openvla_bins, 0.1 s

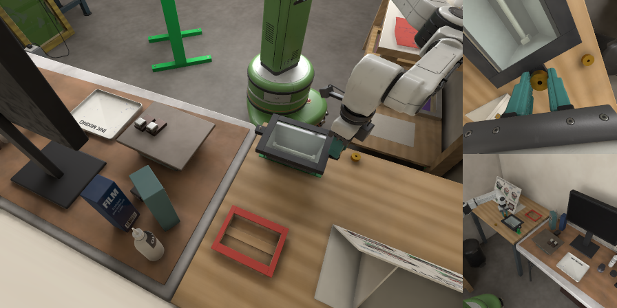R 280 -15 687, 3 59 81, 71 -59 40, 25. Base. Camera 692, -3 -58 -81

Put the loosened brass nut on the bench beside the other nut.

128 127 127 128 128 128 0 128 128 128
